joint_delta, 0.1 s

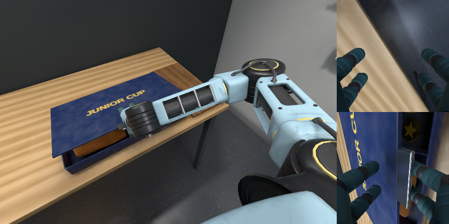R joints 77 45 -94 125 -147 80 87, 500 -116 942, 67 0 -74, -74 -1 -67, 32, tips 18 -24 131, 19 24 131, -19 24 131, -19 -24 131. L joints 84 75 -80 123 91 -94 18, 396 287 991, 0 0 -100, -87 50 0, 69, tips 19 43 131, 19 -42 131, -19 -43 131, -19 43 131. Torso joints 704. Base. Head -32 49. Camera 120 -40 1402, 56 -35 -75, -52 -85 0

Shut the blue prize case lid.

R467496477492444485523499t500500500i500498500m500499500r500500500 L500500500500500500500501t500500500i500500500m500500500r500500500 B500500500 E501500
